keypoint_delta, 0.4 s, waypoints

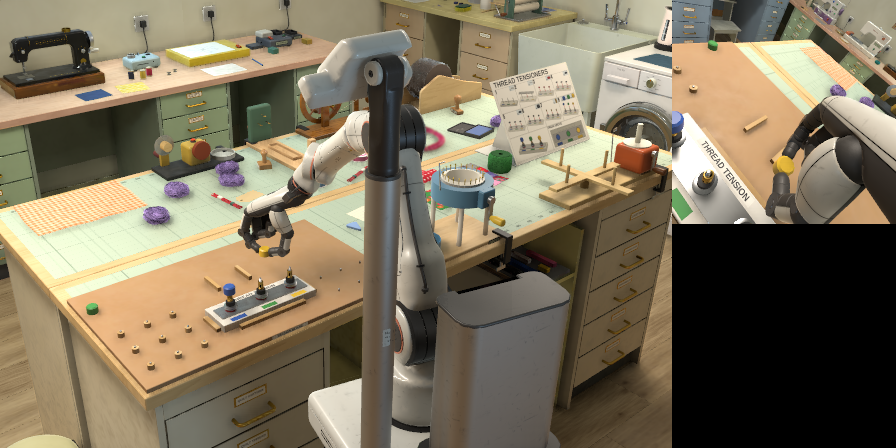R -176 943 1703, -6 99 -10, -87 0 50, 10, tips 24 44 154, 25 87 156, 9 64 89, -15 60 80, -31 59 73. Base. Camera 1042, 0 45 89, 100 0 0

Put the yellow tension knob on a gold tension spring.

R521494484503500506516500482t501510496i502490496m500500500r500500500l501500500 B500500500
